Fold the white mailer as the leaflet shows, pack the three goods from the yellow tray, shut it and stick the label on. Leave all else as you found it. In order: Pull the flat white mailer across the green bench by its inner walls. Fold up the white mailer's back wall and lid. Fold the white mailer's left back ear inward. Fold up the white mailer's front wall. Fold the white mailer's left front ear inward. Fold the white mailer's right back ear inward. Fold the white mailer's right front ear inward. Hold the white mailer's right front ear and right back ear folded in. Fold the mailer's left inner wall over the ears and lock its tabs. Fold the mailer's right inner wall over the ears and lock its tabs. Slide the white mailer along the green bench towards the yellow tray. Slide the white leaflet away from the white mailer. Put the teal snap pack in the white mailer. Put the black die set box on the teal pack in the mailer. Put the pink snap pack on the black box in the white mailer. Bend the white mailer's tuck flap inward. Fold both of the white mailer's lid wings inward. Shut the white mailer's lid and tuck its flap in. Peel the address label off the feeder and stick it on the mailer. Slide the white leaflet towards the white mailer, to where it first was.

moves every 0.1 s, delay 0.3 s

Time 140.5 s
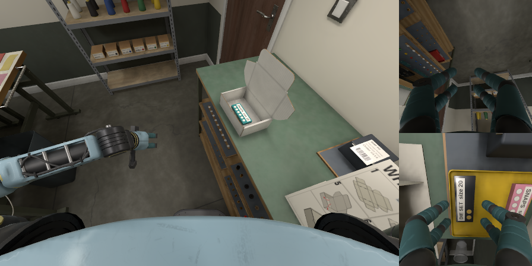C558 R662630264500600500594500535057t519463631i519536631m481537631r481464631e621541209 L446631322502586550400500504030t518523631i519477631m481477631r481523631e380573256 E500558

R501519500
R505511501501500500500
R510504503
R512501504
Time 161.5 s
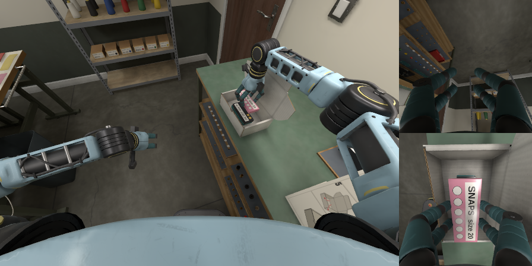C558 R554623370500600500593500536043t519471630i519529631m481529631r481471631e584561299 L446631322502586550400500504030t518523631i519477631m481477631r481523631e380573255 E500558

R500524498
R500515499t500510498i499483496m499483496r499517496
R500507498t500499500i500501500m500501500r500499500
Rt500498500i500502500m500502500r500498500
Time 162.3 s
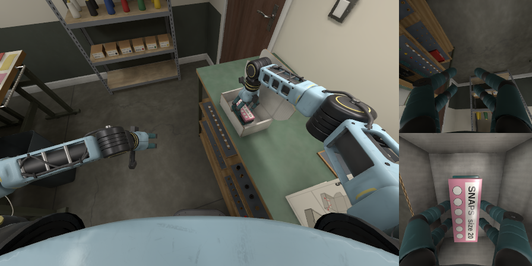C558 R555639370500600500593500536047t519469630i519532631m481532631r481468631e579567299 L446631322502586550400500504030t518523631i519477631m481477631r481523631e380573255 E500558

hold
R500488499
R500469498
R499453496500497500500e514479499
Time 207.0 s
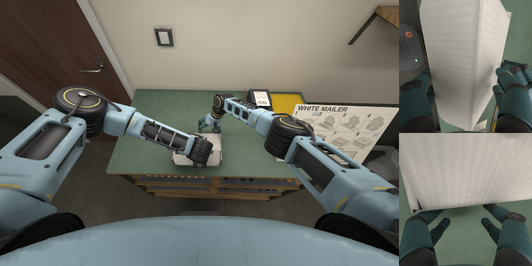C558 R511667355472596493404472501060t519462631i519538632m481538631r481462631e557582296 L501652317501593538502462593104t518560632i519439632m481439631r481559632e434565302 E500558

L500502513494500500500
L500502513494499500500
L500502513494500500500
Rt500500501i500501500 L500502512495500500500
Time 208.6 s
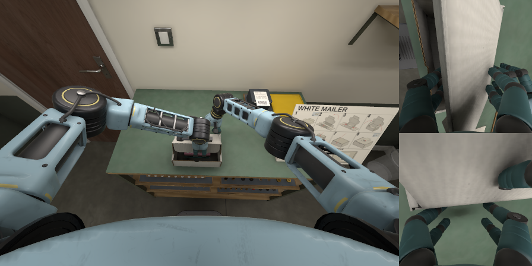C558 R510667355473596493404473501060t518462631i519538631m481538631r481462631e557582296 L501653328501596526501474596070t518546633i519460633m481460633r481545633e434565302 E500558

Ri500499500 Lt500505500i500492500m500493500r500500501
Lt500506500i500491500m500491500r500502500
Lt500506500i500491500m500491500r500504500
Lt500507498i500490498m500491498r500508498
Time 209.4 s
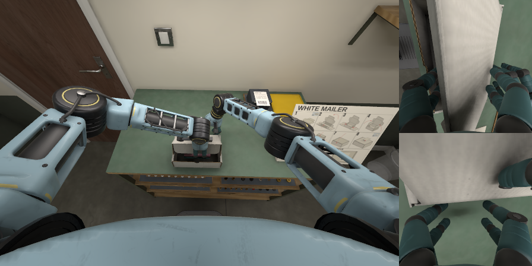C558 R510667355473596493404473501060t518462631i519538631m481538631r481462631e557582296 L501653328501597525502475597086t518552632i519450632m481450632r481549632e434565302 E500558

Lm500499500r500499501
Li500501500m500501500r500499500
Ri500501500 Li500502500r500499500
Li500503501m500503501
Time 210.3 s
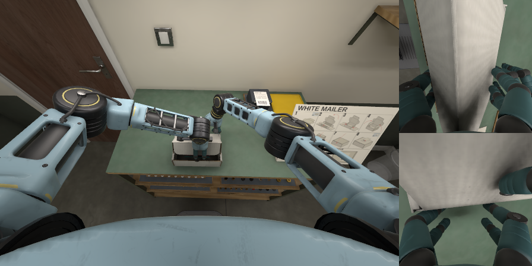C558 R510667355473596493404473501060t518462631i519538631m481538631r481462631e557582296 L501654328500597524502476597093t518553631i519444630m481444630r481553631e434565302 E500558

L500503498494500500500i500504501m500504501r500498501
L500504498493500500500
L499504497493500500500t500496501r500496501
L499504497493500500500i500503500r500494501
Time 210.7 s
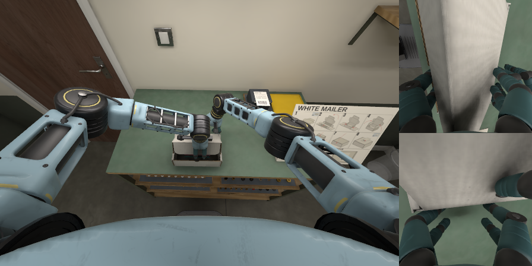C558 R511667355473596493404473501060t518462631i519538631m481538631r481462631e557582296 L501654328500598519502481598093t518555630i519446631m481446631r481556630e434565302 E500558

L499505497493500500500t500494501
L499506497493500500500t500493502r500492502
Ri500500499 L499506496493500500500t500491502r500491502
Lr500490502
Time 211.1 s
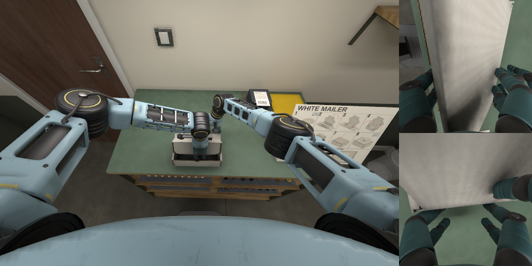C558 R511667355473596493404473501060t518462631i519538632m481538631r481462631e557582296 L501654328500599515502485599094t518557630i519447631m481447631r481558630e434566302 E500558

Rt500500501 Lt500491502r500490502
hold
Lr500492502
Rt500500499
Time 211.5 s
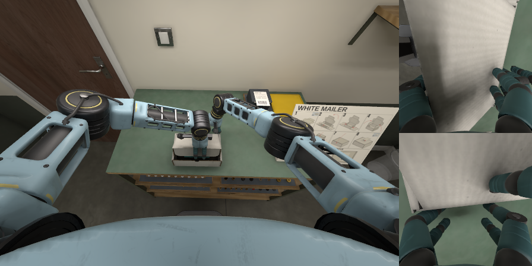C558 R510667355473596493404473501060t518462631i519538631m481538631r481462631e557582296 L501655327500599510502490599090t518554631i519447631m481447631r481554631e435567302 E500558

Rt500500499
L500503497497500500500r500493501
L500503497496500500500i500502501
L500504497495500501500
L499503497494500501500
L499504497494500500500
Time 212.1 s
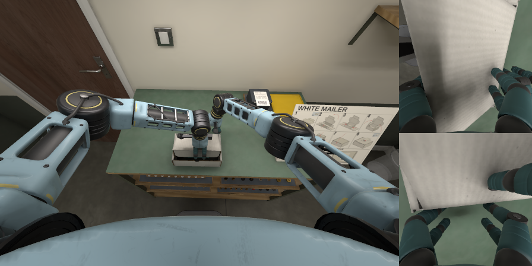C558 R510667355473596493404473501060t518462631i519538631m481538631r481462631e557582296 L501655327501600510502490599089t518553631i519447631m481447631r481553632e435567302 E500558

L499504497494500500500t500496500i500501500m500502500r500495500
R500496501 L499504495497500500500t500490501i500514501m500515501r500485501
R501493506t500501500i500499500m500499500r500501500 L499503493500500500500t500481501i500528500m500529500r500472500e500499500
R504487508500500501500t500512500i500488500m500488500r500512500 L499502490503500500500t500474500i500538497m500539497r500461497e499497501
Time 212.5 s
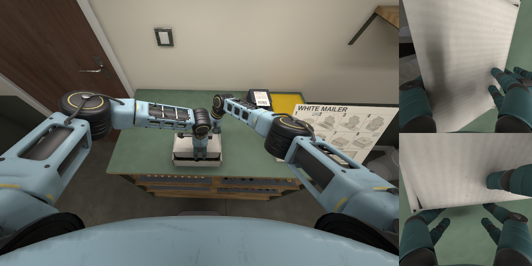C558 R510667355473596493404473501060t518462631i519538631m481538631r481462631e557582296 L501655327500600506502494600089t518552631i519447631m481447631r481553631e436567302 E500558

R508482507501501502500e511490505 L499501488504500500500e499496502
R514476504502501503500t500512500i500488500m500488500r500512500e534490505 L499502487504500500500t500475497i500526494m500527494r500462494
R520471501503501504500t500505499i500493499m500492498r500508498 L499503487504500500500t500482498i500512497m500513497r500472496
R524468498503501505500t500513497i500480495m500480494r500520494 L500503488504500501500i500505499m500506499
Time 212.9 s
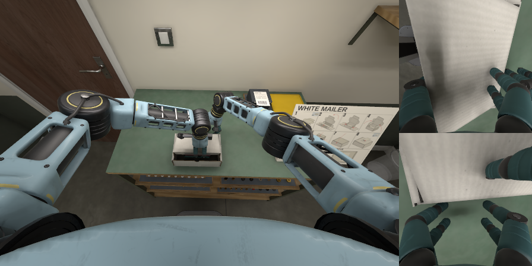C558 R511665357472596493404472501056t518464631i519536631m481536631r481464631e555581296 L501655326500600508502492600070t518549632i519462632m481462632r481548631e435566302 E500558

R525466497504501506500t500503500i500496500m500494499r500505499 L499503488503500501500t500490500i500501501m500502501r500479498
R526467494505501504500t500509498i500486496m500485496r500514496 L499502488504500501500t500495500i500497501m500498501r500486499
R526469489506502502500t500496502i500506503m500507503r500493503 L499501487504500500500t500501501i500492502m500493502r500495501
R527473481508502497500i500506502 L499500488505500500500t500505500i500489501m500489501r500501500
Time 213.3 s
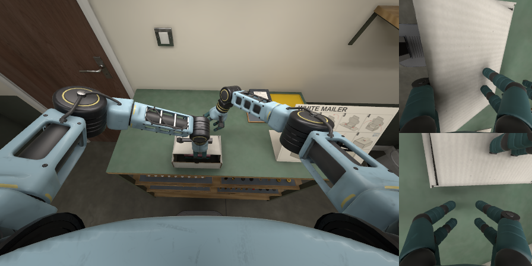C558 R516657358469595496405469501029t518477630i519523630m481522630r481479630e569578298 L501654324501598518501482598042t518536630i519478629m481478629r481536631e434565302 E500558

R528478472510502492500 L499500489506500500500t500507501i500488501m500488501r500504501
R528482466513502488500m500505501r500495501 L499500490502500500500t500507500i500489500m500490500r500506500
R528484462514503486500t500499500 L499501493496500500500t500500501i500501500m500501500r500496500
R528485461514503485500e537481479 L499503496491500500500t500496499i500507499m500508499r500491499
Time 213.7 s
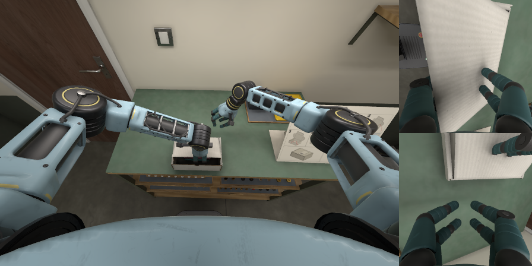C558 R524647356467594504406467501023t518480631i519519630m481518630r481482630e586574294 L501654320500597525501475597051t518536631i519469632m481469632r481535632e433565302 E500558

R528485460514503485500 L499504497488500500500t500490499i500512498m500512498r500486498
R528486461514503485500 L499505497486500500500t500494499i500504499m500505499r500491499
R528486461515503484500 L499505497485500500500
R522488469512502487500 L499505497485500500500i500502500m500503500
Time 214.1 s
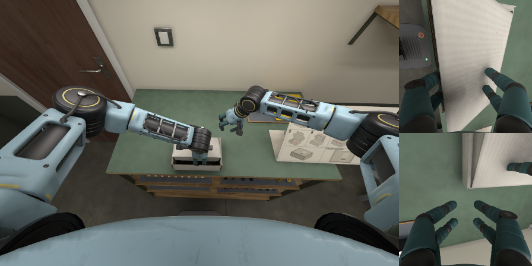C558 R534642345481596519402480500029t518477631i519523631m481523631r481477631e601568287 L501655319500597524501476597063t518541632i519462632m481462632r481541632e433565302 E500558

R513492481508502492500 L499507498486500500500t500495500i500505500m500506499r500492500
L499509499486500500500t500493500i500507499m500509499r500489500
R501500499 L499510500485500500500t500491500i500510499m500511499r500486500
L499512500485500500500
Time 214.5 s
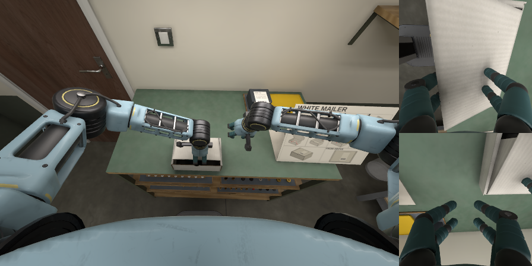C558 R544637334497594535400497501029t518477631i519523631m481523631r481477631e610564280 L501655318500599511501489599061t518540630i519463631m481462631r481540630e433566303 E500558

L499514499486500501500t500488500i500513498m500514498r500483499
L499516499487500501500t500487501i500514498m500516498r500481500
L499517499t500486500i500516497m500518497r500479499
L499517499487501500500t500485500i500517497m500519497r500478499
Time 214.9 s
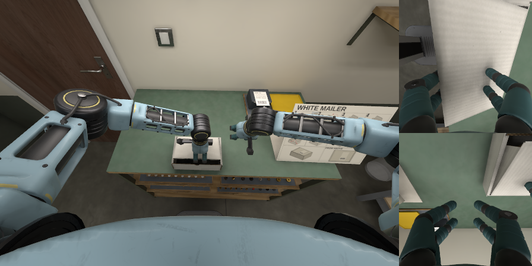C558 R545636333500593538400500502029t518477631i519523631m481523631r481477631e611564281 L501654320500600504501496600064t518542630i519462631m481461632r481542630e434566304 E500558

L500501503500500500500t500484500i500519497m500520496r500476499
Lt500483500i500520496m500521496r500475498
Lt500482500i500520496m500522496r500474498
R500500500 Lt500485499i500519496m500520496r500476497
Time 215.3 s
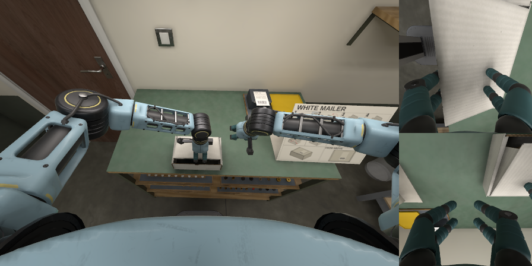C558 R545636333501593538400500502029t518477631i519523631m481523631r481477631e611564281 L501655320500600503501497600064t519543629i519462631m481461632r481542629e435567304 E500558

Lt500485498i500519496m500520496r500475496
Lt500484498i500520496m500520495r500474495
L499504498i500520496m500520495r500473495
L499503498t500483498i500520495m500521495r500472494
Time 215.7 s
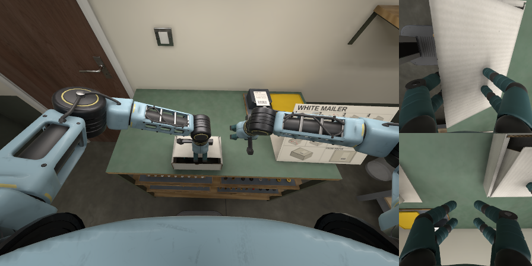C558 R545636332500593538400500502029t518477631i519523631m481523631r481477631e611564279 L501653320500600508501492600053t519537630i519468630m481468630r481537630e433565303 E500558

L499503498t500482498i500521495m500521495r500471494
L498502498t500481497i500521494m500521494r500470493
hold
L498502498
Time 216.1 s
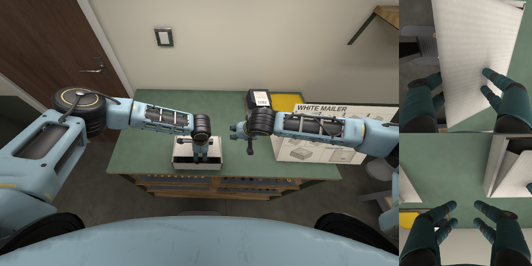C558 R545636332500593538400500502029t518477631i519523631m481523631r481477631e611564280 L501653320500600508501492600049t519537630i519471630m481471630r481537630e433565303 E500558

hold
L498502498
hold
L498503498t500488499i500512497m500513497r500478496
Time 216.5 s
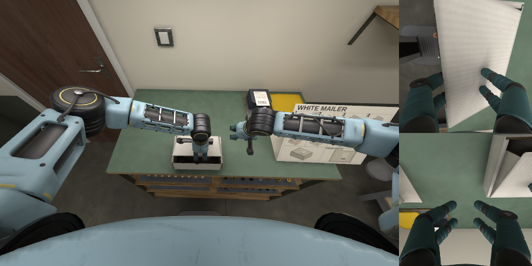C558 R545636332500593538400500502029t518477631i519523631m481523631r481477631e611564279 L501652320500600508501492600042t519534630i519475629m481475629r481534630e433565303 E500558

Lt500494500i500504500m500505500r500487499
Lt500497501i500500501m500500501r500491500
Lt500501501i500495501m500496501r500496500
Lt500503501i500494501m500495501r500500501
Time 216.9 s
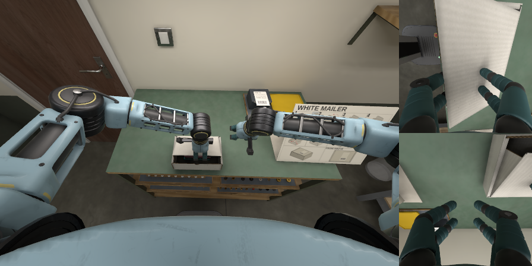C558 R545636332500593538400500502029t518477631i519523631m481523631r481477631e611564279 L501651320500600507501493600040t519532629i519476629m481476629r481532630e433564303 E500558

Lt500505501i500494500m500495500r500503501
Lt500506501i500495500m500496500r500505501
Lt500504500
Lt500498499i500506499m500507499r500497500
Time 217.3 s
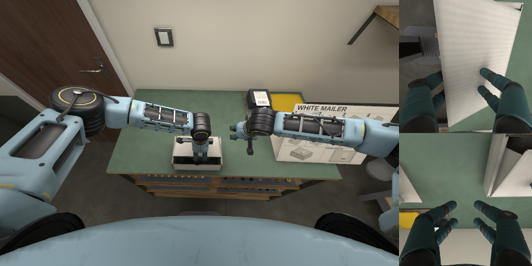C558 R545636332500593538400500502029t518477631i519523631m481523631r481477631e611564279 L501651319500600506501494600049t519533630i519468631m481468631r481531630e433564303 E500558

Lt500489498i500518497m500519497r500485498
Lt500482497i500529494m500530493r500474495
Lt500488499i500522496m500523496r500479497
L498503496t500501501i500503500m500503500r500496501
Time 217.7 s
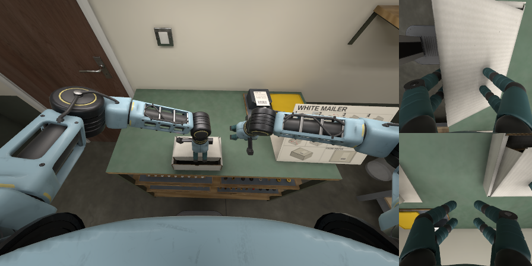C558 R545636332500593538400500502029t518477631i519523631m481523631r481477631e611564279 L501652319500600504501496600060t519537631i519462631m481462631r481535630e433565303 E500558

L498505495t500515501i500482501m500483501r500513501
L498506495t500518501i500477501m500477501r500518501
L498505495t500519500i500477499m500477499r500521500
L499503495t500510500i500484499m500483498r500517499
